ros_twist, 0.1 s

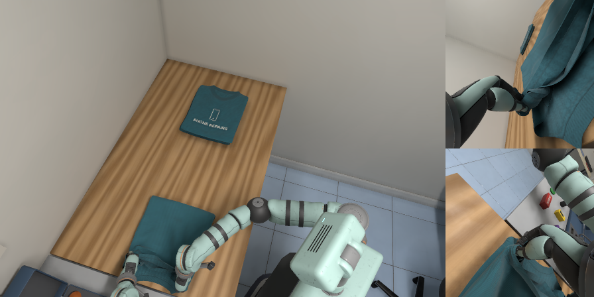R 437 214 853, 22 -29 -93, -24 91 -33, 0, tips 15 43 104, 18 54 105, 4 45 106. L 637 291 855, 48 -9 -87, -46 82 -33, 0, tips 12 -35 106, 20 -43 106, 3 -43 107. Base. Camera 234 341 2061, 31 -46 -83, -78 -62 5

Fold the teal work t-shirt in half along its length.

right_twist: {linear: {x: -0.002, y: 0.004, z: -0.014}, angular: {x: 0.00, y: 0.00, z: 0.00}}
right_gripper: {position: 0.000}
right_thumb: {thumb_x: 0.000, thumb_y: 0.000, thumb_z: 0.000}
right_index: {index_x: 0.000, index_y: 0.000, index_z: 0.000}
right_middle: {middle_x: 0.000, middle_y: 0.000, middle_z: 0.000}
left_twist: {linear: {x: -0.002, y: 0.002, z: -0.011}, angular: {x: -0.04, y: -0.03, z: -0.01}}
left_gripper: {position: 0.000}
left_thumb: {thumb_x: 0.000, thumb_y: 0.000, thumb_z: 0.000}
left_index: {index_x: 0.000, index_y: 0.000, index_z: 0.000}
left_middle: {middle_x: 0.000, middle_y: 0.000, middle_z: 0.000}
cmd_vel: {linear: {x: 0.000, y: 0.000}, angular: {z: 0.00}}
